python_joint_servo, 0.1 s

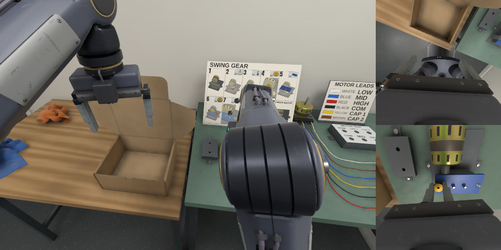R joints -63 37 -91 96 20 76 164, 421 -270 76, 0 0 -100, -22 -98 0, 20. L joints -50 19 -12 58 -13 115 33, 369 78 300, 0 0 -100, 0 -100 0, 110. Torso joints 361. Base. Camera 57 -15 535, 76 -14 -64, -18 -98 0
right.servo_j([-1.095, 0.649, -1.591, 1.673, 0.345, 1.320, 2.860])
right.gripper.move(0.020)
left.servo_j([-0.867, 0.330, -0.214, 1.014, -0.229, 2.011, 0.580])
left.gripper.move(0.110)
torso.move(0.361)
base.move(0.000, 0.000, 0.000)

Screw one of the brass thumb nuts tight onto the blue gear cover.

right.servo_j([-1.102, 0.648, -1.590, 1.675, 0.333, 1.318, 2.799])
right.gripper.move(0.031)
